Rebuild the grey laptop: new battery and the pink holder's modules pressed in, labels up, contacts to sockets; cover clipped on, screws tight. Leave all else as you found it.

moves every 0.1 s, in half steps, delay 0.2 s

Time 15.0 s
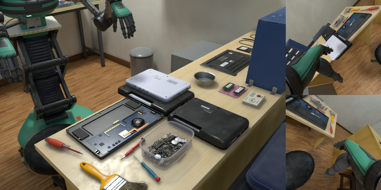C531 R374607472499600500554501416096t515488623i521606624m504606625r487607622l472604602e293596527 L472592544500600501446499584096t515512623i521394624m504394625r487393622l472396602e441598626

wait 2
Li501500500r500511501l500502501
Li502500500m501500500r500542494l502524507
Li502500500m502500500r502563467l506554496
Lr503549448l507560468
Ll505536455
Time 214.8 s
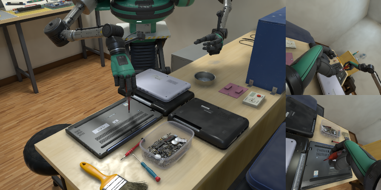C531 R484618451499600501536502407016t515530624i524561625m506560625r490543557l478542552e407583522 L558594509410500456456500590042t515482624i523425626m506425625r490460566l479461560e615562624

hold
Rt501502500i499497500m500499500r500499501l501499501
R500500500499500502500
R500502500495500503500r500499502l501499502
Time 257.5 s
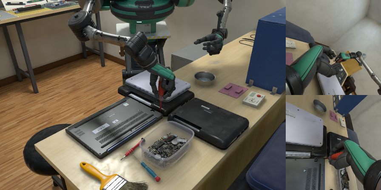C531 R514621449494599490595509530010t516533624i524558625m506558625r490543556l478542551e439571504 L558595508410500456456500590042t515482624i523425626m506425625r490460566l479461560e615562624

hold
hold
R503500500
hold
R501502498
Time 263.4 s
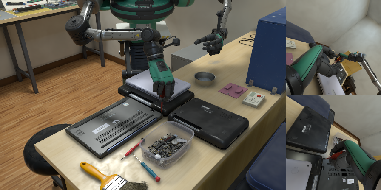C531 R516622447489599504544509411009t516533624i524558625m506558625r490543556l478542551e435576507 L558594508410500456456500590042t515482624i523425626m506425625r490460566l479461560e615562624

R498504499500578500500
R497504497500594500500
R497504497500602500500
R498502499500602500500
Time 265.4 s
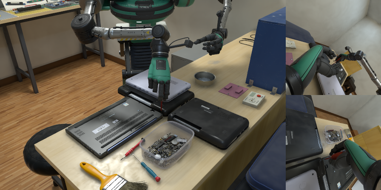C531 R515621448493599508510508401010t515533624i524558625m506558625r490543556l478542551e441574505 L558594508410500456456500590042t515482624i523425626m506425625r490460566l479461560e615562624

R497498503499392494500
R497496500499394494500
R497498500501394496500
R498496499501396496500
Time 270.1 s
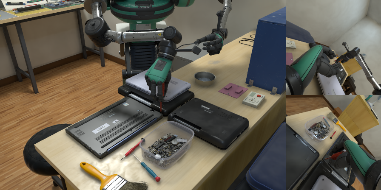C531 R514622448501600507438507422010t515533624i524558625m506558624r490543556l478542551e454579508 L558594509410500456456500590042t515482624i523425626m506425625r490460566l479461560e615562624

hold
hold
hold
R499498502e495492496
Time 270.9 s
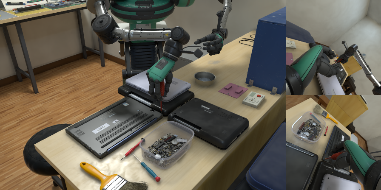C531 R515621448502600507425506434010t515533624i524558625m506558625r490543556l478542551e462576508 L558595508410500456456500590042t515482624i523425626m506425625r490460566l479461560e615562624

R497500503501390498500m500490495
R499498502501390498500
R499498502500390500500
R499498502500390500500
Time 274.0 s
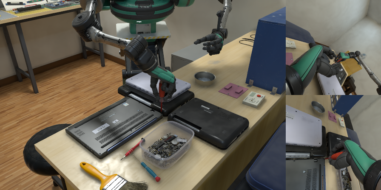C531 R515622447495600496597506524010t515533624i524558625m506558624r490543556l478542551e442572505 L558595508410500456456500590042t515482624i523425626m506425625r490460566l479461560e615562624

R501506498502572501500
R498504499502580501500
R497506500500584500500
R497506500500586500500
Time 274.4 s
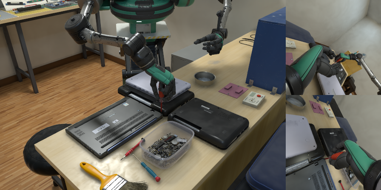C531 R515622447493600498598507483010t515533624i524558625m506558624r490543556l478542551e434575507 L558594509410500456456500590042t515482624i523425626m506425625r490460566l479461560e615562624

R499506502500582500500
R499504502502572501500
R499504502500560503500
R500506500500542503500
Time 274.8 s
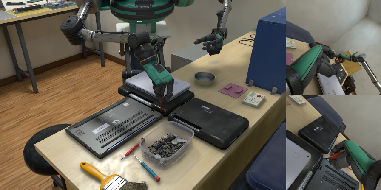C531 R514622447493600503571507430010t515533624i524558625m506558624r490543556l478542551e429577508 L558594509410500456456500590042t515482624i523425626m506425625r490460566l479461560e615562624

hold
R499504502
R497504500500500500500t501515495
hold
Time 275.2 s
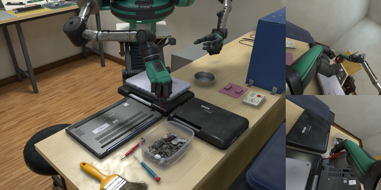C531 R514622447494600505547507412010t515533624i524557625m506558624r490543556l478542551e431578508 L558594509410500456456500590042t515482624i523425626m506425625r490460566l479461560e615562624

hold
hold
R500506500502508501500
R500506500502524501500
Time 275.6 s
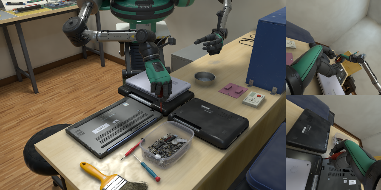C531 R514622447494600505547507412010t516533624i524558625m506558624r490543556l478542551e431578508 L558594509410500456456500590042t515482624i523425626m506425625r490460566l479461560e615562624

R499504502502542501500
R499506502500560500500
R499506502500576500500
R499504502500592503500
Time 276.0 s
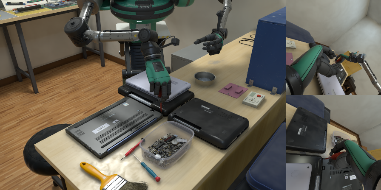C531 R514622447495600506532507406010t516533624i524558625m506558624r490543556l478542551e433579508 L558594509410500456456500590042t515482624i523425626m506425625r490460566l479461560e615562624

R500504503500602503500
R500504503502604501500
R499504504500594500500
R499504504499578502500
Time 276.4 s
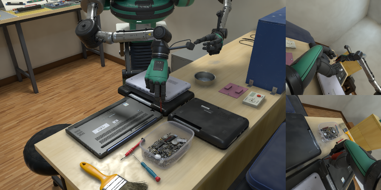C531 R514622447499600508470507405010t516533624i524558625m506558624r490543556l478542551e446580508 L558594509410500456456500590042t515482624i523425626m506425625r490460566l479461560e615562624

R499504504500556503500
R500504503502530501500
hold
hold
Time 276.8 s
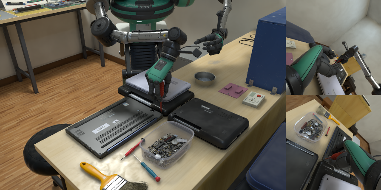C531 R514622448503600506424507436010t516533624i524558625m506558624r490543556l478542551e461579510 L558594509410500456456500590042t515482624i523425626m506425625r490460566l479461560e615562624

R500496500e498492496
R502490501502492501500e488486490
R501490498502456501500e453492485
R501496498502416501500e419504486
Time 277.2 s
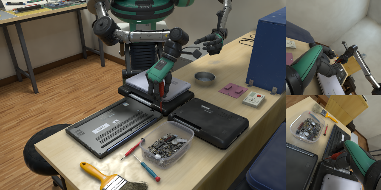C531 R514622448504600507421507439010t516533624i524558625m506558624r490543556l478542551e462578510 L558594509410500456456500590042t515482624i523425626m506425625r490460566l479461560e615562624

R498498499500394500500
R500500500500390500500
R502498501499390502500
R503498500500388500500
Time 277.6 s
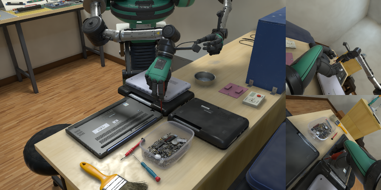C531 R514621448499600508460507408010t516533624i524558625m506558624r490543556l478542551e449578507 L558595508410500456456500590042t515482624i523425626m506425625r490460566l479461560e615562624

R503498500500388500500
R503498500500390500500
R500498500498390499500
R498498499500390497500
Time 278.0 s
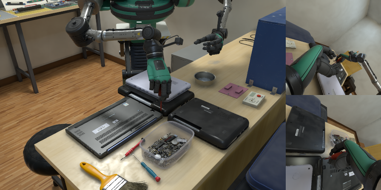C531 R514621448492600505538508408010t516533624i524558625m506558624r490543556l478542551e433578508 L558594509410500456456500590042t515482624i523425626m506425625r490460566l479461560e615562624

R498496499500392497500
R501496498500394497500
R500500500500392497500
R500500500500396497500
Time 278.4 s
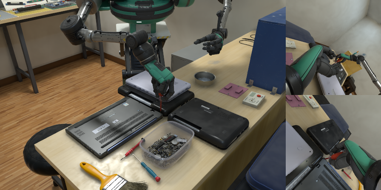C531 R514621448491600498592508463010t516533624i524558625m506558624r490543556l478542551e430576507 L558594508410500456456500590042t515482624i523425626m506425625r490460566l479461560e615562624

R502498501500430497500
hold
R499498502500494500500
hold
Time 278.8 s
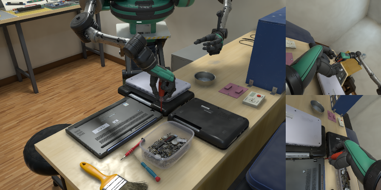C531 R515622447496600493596506529010t516533624i524558625m506558624r490543556l478542551e442572505 L558595508410500456456500590042t515482624i523425626m506425625r490460566l479461560e615562624

hold
R500504500
R499508502
hold
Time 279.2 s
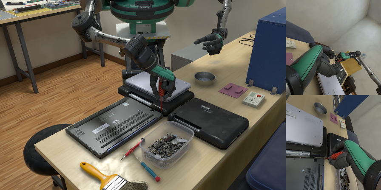C531 R514621448496600493595506531010t516533624i524558625m506558624r490543556l478542551e443572504 L558594508410500456456500590042t515482624i523425626m506425625r490460566l479461560e615562624

hold
hold
hold
R498500499
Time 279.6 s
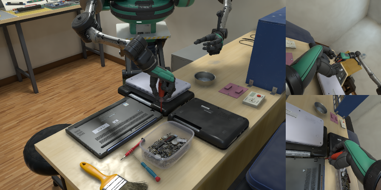C531 R514622448496600493595506531010t516533624i524558625m506558624r490543556l478542551e442573505 L558595508410500456456500590042t515482624i523425626m506425625r490460566l479461560e615562624

hold
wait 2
R500502500500508500500
R500504500500520500500
R500504500500536500500
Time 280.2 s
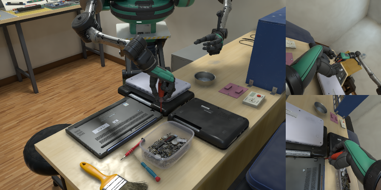C531 R514622448496600493595506531010t516533624i524558625m506558624r490543556l478542551e442573505 L558595508410500456456500590042t515482624i523425626m506425625r490460566l479461560e615562624

R500506500500548500500
R500506500500560500500t499515495m500491496
R499504502500572500500
R500506503500580500500
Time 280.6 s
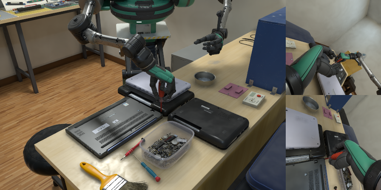C531 R514623448494600494599506508010t516533624i524558625m506558624r490543556l478542551e437575506 L558594509410500456456500590042t515482624i523425626m506425625r490460566l479461560e615562624

R500506503500584500500
R499506502500586500500
R499506502500582500500
R499504502500572500500
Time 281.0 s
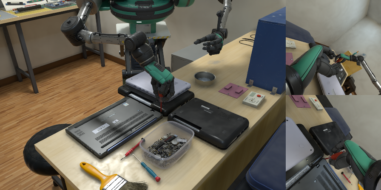C531 R514622448492600497589506455010t516533624i524558625m507558624r490543556l478542551e429577508 L558594509410500456456500590042t515482624i523425626m506425625r490460566l479461560e615562624

R499504502502560501500
R499506502502542501500
hold
hold
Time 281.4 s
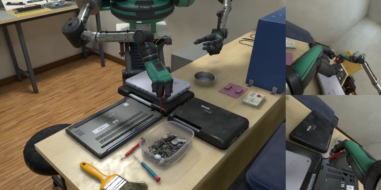C531 R514622448492600502555506416010t516533624i524558625m507558624r490543556l478542551e431580509 L558595509410500456456500590042t515482624i523425626m506425625r490460566l479461560e615562624

R499504502502502501500
hold
hold
hold
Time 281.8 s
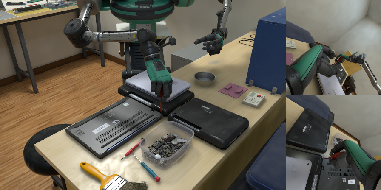C531 R514622448492600502547506412010t516533624i524558625m507558624r490543556l478542551e432580509 L558594509410500456456500590042t515482624i523425626m506425625r490460566l479461560e615562624

R500504500
hold
hold
hold
R502502501
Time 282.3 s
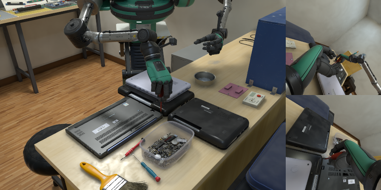C531 R514622448492600503547506412010t516533624i524558625m507558624r490543556l478542551e432580509 L558594509410500456456500590042t515482624i523425626m506425625r490460566l479461560e615562624

hold
hold
R500500500
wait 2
Rt501515495
R500498500
hold
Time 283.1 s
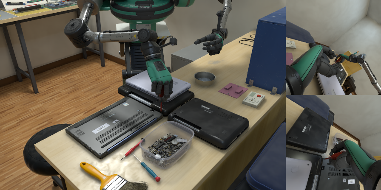C531 R515622448492600503547506412010t516533624i524558625m507558624r490543556l478542551e432580509 L558594508410500456456500590042t515482624i523425626m506425625r490460566l479461560e615562624

R501498498
R503500500
R502502501
hold
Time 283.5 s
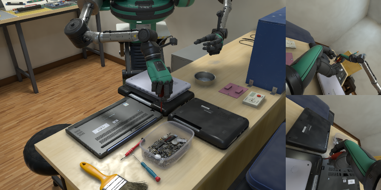C531 R515622448492600503547507412010t516533624i524558625m507558624r490543556l478542551e433580509 L558595508410500456456500590042t515482624i523425626m506425625r490460566l479461560e615562624

hold
R498502499
hold
R497500500
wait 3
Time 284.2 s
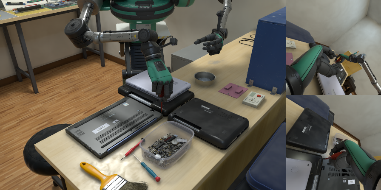C531 R515622448492600503547506412010t516533624i524558625m507558624r490543556l478542551e433580509 L558595509410500456456500590042t515482624i523425626m506425625r490460566l479461560e615562624

R500502500500508500500
R500502500500522500500
R500504500500538500500
R500504500500552500500
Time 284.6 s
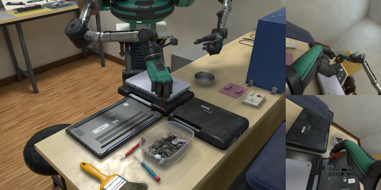C531 R515622448492600503543506410010t516533624i524558625m507558624r490543556l478542551e433580509 L558594509410500456456500590042t515482624i523425626m506425625r490460566l479461560e615562624

R498504499500566500500
R500504497502584501500
R500504500500592503500
R500504500499592502500
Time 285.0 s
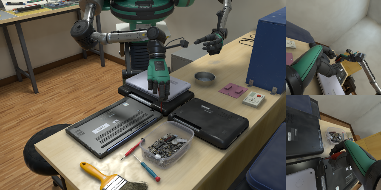C531 R514622448494600506503506400010t516533624i524558625m507558624r490543556l478542551e439581509 L558594509410500456456500590042t515482624i523425626m506425625r490460566l479461560e615562624

R500504500499582502500
R500502500500568500500
R500502500502546501500
hold
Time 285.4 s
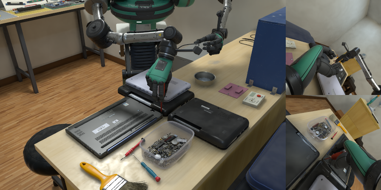C531 R514622448498600508445506417010t516533624i524558625m507558624r490543556l478542551e455581509 L558594509410500456456500590042t515482624i523425626m506425625r490460566l479461560e615562624

hold
hold
R499496502e495492496
R499490502500494500500e486486492
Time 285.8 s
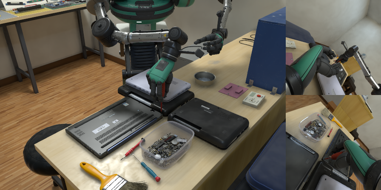C531 R514622448499600509433506426010t516533624i524558625m507558624r490543556l478542551e461580510 L558594509410500456456500590042t515482624i523425626m506425625r490460566l479461560e615562624

R500490500500460500500e454492486
R502494501500420500500e422502488
R500498503500400500500
R500498503500398500500
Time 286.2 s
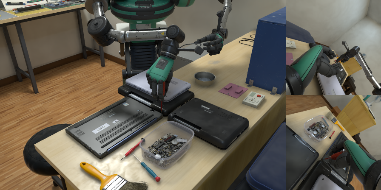C531 R515621448497600508449506414010t516533624i524558625m507558624r490543556l478542551e457578508 L558595508410500456456500590042t515482624i523425626m506425625r490460566l479461560e615562624

R500500503500398500500
R500498503498396499500
R500498503498396499500
R499498502498396499500
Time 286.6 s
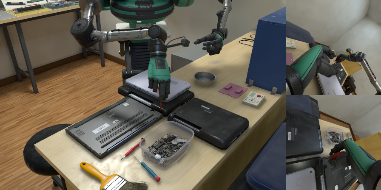C531 R514621448491600505520506402010t516533624i524558625m507558624r490543556l478542551e439579508 L558595508410500456456500590042t515482624i523425626m506425625r490460566l479461560e615562624

R499496502500396497500
R497496500500396497500
R498496499500396497500
R498498499501398498500
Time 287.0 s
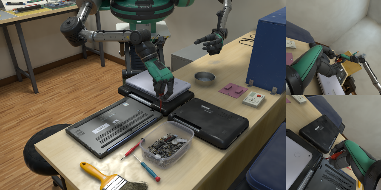C531 R514621449490600498582506442010t516533624i524558625m507558624r490543556l478542551e429578509 L558594509410500456456500590042t515482624i523425626m506425625r490460566l479461560e615562624

R500498500501398498500
R500498500500404497500
R502498501500438497500
R500498500498476499500
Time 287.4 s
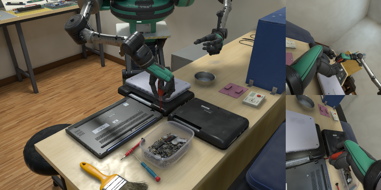C531 R514621448495600492599506513010t516533624i524558625m507558624r490543556l478542551e434575506 L558595508410500456456500590042t515482624i523425626m506425625r490460566l479461560e615562624

R500498500500496500500
hold
hold
R500502500
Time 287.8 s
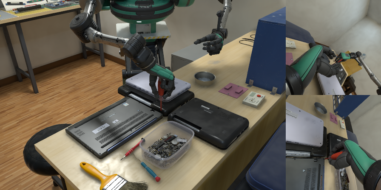C531 R514621448497600492595505531010t516533624i524558625m507558624r490543556l478542551e440573505 L558594508410500456456500590042t515482624i523425626m506425625r490460566l479461560e615562624

R500506500
hold
hold
hold
R497500500
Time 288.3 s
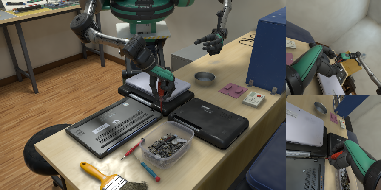C531 R514622448497600492595505531010t516533624i524558625m507558624r490543556l478542551e441573505 L558595508410500456456500590042t515482624i523425626m506425625r490460566l479461560e615562624

hold
Ri499497499
R500500500
hold
hold
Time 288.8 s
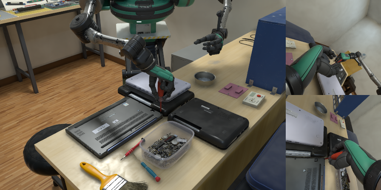C531 R514622448497600492595505531010t516533624i524558625m507558624r490543556l478542551e440573505 L558595508410500456456500590042t515482624i523425626m506425625r490460566l479461560e615562624

hold
R503500500
hold
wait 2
R498500499500506500500
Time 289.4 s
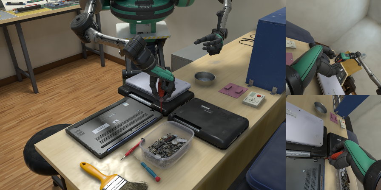C531 R514622448497600492595505531010t516533624i524558625m507558624r490543556l478542551e441573505 L558595508410500456456500590042t515482624i523425626m506425625r490460566l479461560e615562624

R498502499500520500500
R501504498500536500500
R501504498500548500500
R501504498500560500500
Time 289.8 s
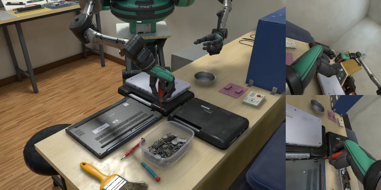C531 R514622448496600492598505522010t516533624i524558625m507558624r490543556l478542551e439574505 L558595509410500456456500590042t515482624i523425626m506425625r490460566l479461560e615562624

R501504498500572500500
R500504500500580500500
R500506500500584500500
R500504500500584500500
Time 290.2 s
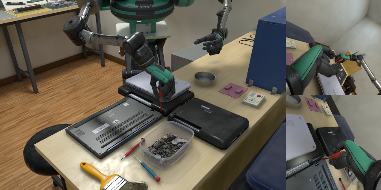C531 R514622448493600495597506476010t516533624i524558625m507558624r490543556l478542551e432577508 L558595509410500456456500590042t515482624i523425626m506425625r490460566l479461560e615562624

R500504500500582500500
R500506500498574499500
R500506500500560500500
R498504499500542500500
